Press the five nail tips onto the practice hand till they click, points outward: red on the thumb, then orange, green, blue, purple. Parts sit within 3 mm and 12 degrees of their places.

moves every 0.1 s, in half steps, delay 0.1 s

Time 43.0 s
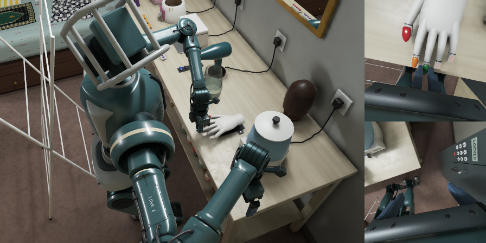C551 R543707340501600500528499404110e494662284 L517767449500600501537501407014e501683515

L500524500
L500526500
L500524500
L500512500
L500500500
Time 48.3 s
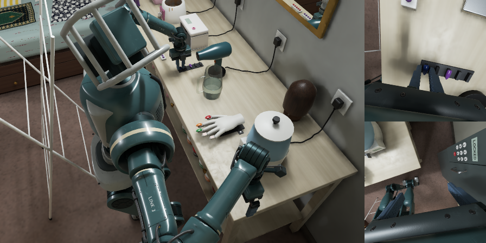C551 R543707340501600500528499404110e494662284 L493776564500600500593500537020e435678544

hold
L500500500500500500480
hold
hold
hold
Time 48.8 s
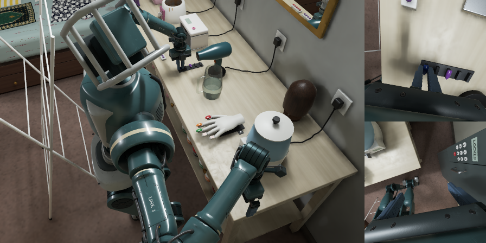C551 R543707340501600500528499404110e494662284 L493776564500600500593500537012e435678544

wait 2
L500490500
L498478499
L494468488500506500500
L489466473500514500500
L482462449500524500500
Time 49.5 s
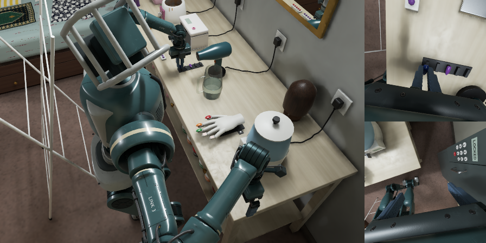C551 R543707340501600500528499404110e494662284 L492770562500600500595500532012e430678544

L475460426500530500500
L479462411500534500500
L486468406499534502500
L494476403499534502500
L499482399499534502500
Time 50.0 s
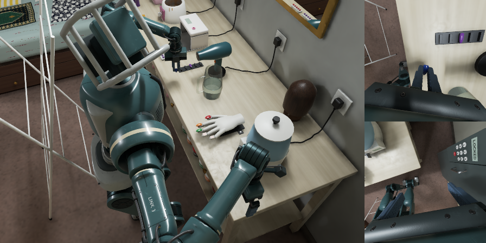C551 R543707340501600500528499404110e494662284 L488761539500600501600500503012e418678542

L505486399500534500500
L512488399500534500500
L518492401497534500500
L522496402497534500500
L526498400500534500500e585494512
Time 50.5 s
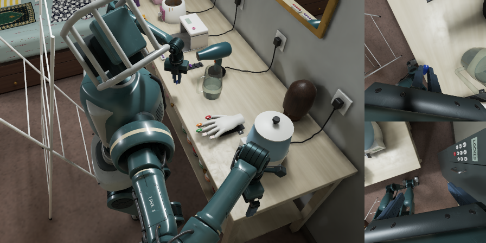C551 R543707340501600500528499404110e494662284 L491758512500600500596500471012e429677544

L531498401500534500500e602492508
L534500404500534500500e614492499
L535502405498534499500e620494489
L538504405497534500500e620502476
L541504407499534502500e622504467
